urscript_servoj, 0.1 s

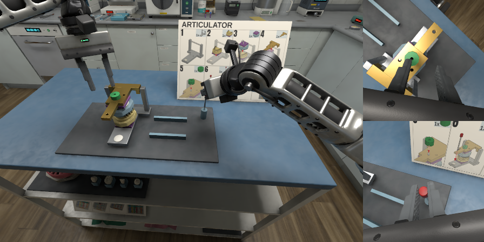R joints 60 29 -58 106 -138 71 33, 547 -32 127, 63 39 -67, 53 -85 0, 14. L joints 101 45 -90 76 -70 107 -116, 471 261 184, -25 -14 -96, -49 87 0, 40. Torso joints 420. Base. Camera 121 8 415, 70 7 -71, 10 -100 0
servoj([1.0466, 0.5076, -1.0110, 1.8584, -2.4094, 1.2383, 0.5803]) # right
rq_move(222) # right
servoj([1.7564, 0.7914, -1.5665, 1.3274, -1.2161, 1.8701, -2.0204]) # left
rq_move(162) # left
set_torso([0.420])
set_base([0.000, 0.000, 0.0000])

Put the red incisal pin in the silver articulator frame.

rq_move(255) # right
servoj([1.7530, 0.8156, -1.5566, 1.3061, -1.1751, 1.8629, -1.8870]) # left
set_base([0.000, 0.000, 0.0002])
